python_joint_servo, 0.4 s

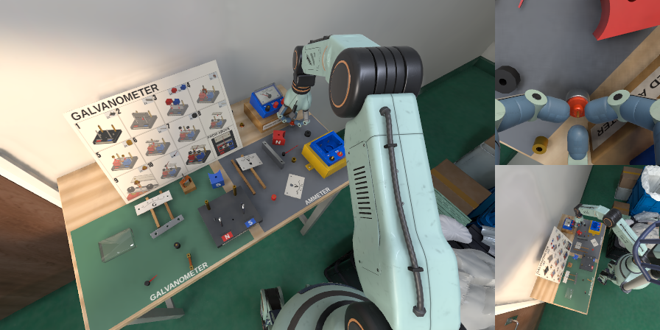R joints 0 53 64 0 56 -37, 628 -4 28, -1 0 -100, 80 59 0, 17, tips 0 -16 133, 14 8 132, -15 9 134. Torso joints 291. Base. Camera 40 206 677, 53 -3 -85, -7 -100 0
arm.servo_j([0.008, 0.926, 1.122, 0.005, 0.980, -0.648])
arm.gripper.move(0.017)
arm.move_thumb(0.000, -0.016, 0.133)
arm.move_index(0.014, 0.008, 0.132)
arm.move_middle(-0.015, 0.009, 0.134)
torso.move(0.291)
base.move(0.000, 0.000, 0.000)

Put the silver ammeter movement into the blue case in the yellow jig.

arm.servo_j([0.009, 0.941, 1.120, 0.005, 0.967, -0.649])
arm.gripper.move(0.016)
arm.move_middle(-0.014, 0.008, 0.132)
